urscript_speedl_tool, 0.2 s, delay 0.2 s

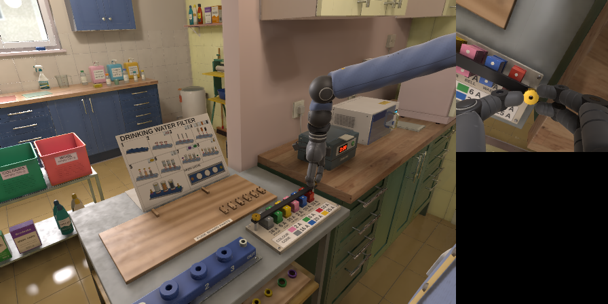R 305 544 896, 1 100 0, 46 0 89, 18, tips 0 -25 159, 15 16 160, -15 16 160. Base. Camera 596, -1 41 91, 100 4 0

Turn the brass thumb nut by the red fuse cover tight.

speedl(in_tool([0.000, 0.003, 0.003, -0.03, 0.00, 1.72]), a=5)
rq_move(233)
set_thumb([0.000, 0.010, 0.004])
set_index([0.000, 0.013, -0.003])
set_middle([0.000, 0.012, 0.002])
set_base([0.000, 0.000, 0.00])
